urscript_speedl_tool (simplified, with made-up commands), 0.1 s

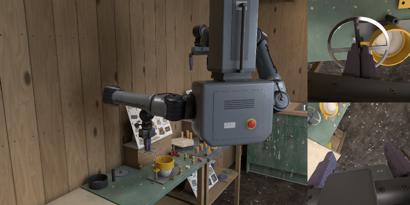R 269 82 1518, 0 100 0, 99 0 15, 94. L -51 564 1512, 0 100 0, 78 0 62, 7. Base. Camera 774, 0 18 98, 100 2 0

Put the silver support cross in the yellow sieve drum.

right: speedl(in_tool([0.000, 0.000, 0.000, 0.00, 0.00, 0.00]), a=5)
right: rq_move(0)
left: speedl(in_tool([-0.060, 0.219, 0.003, 0.00, 0.00, 0.00]), a=5)
left: rq_move(254)
set_base([0.000, 0.000, 0.00])
